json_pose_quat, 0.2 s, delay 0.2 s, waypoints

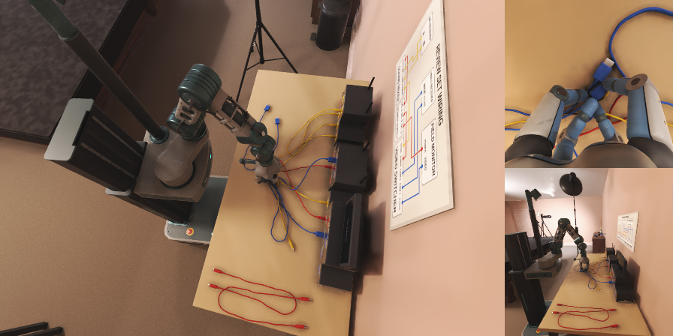R 436 37 24, 5 -5 -100, 74 67 0, 13, tips 0 -16 158, 46 0 157, 0 16 157, 7 0 143. Base. Camera 506 -336 1064, -13 36 -92, 99 11 -10
{"arm": {"position": [0.436, 0.037, 0.024], "rotation": [0.035, 0.403, 0.914, -0.015], "gripper": 0.013, "thumb": [0.000, -0.016, 0.158], "index": [0.046, 0.000, 0.157], "middle": [0.000, 0.016, 0.157], "ring": [0.007, 0.000, 0.143]}, "base": [0.000, 0.000, 0.000]}

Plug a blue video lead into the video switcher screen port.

{"arm": {"position": [0.436, 0.038, 0.022], "rotation": [0.037, 0.401, 0.915, -0.014], "index": [0.047, 0.000, 0.158], "ring": [0.007, 0.000, 0.142]}}
